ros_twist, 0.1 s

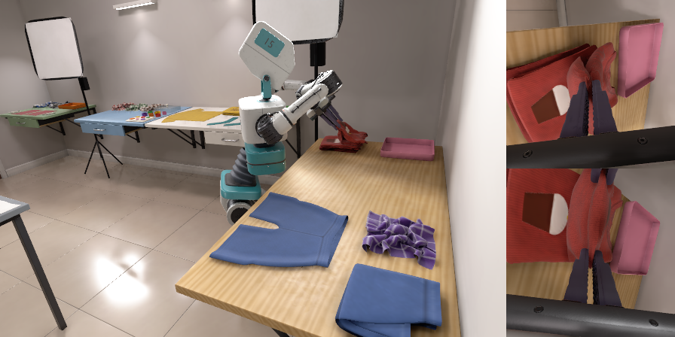R 440 52 914, 67 -9 -73, 68 -32 66, 7. L 490 161 915, 52 -44 -74, 68 -32 66, 7. Base. Camera -107 -1509 1369, 5 92 -38, 99 -9 -8

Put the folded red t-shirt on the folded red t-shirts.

right_twist: {linear: {x: -0.047, y: 0.020, z: -0.053}, angular: {x: 0.03, y: 0.06, z: 0.00}}
right_gripper: {position: 0.004}
left_twist: {linear: {x: -0.043, y: 0.024, z: -0.057}, angular: {x: 0.05, y: 0.11, z: -0.01}}
left_gripper: {position: 0.004}
cmd_vel: {linear: {x: 0.000, y: 0.000}, angular: {z: 0.00}}
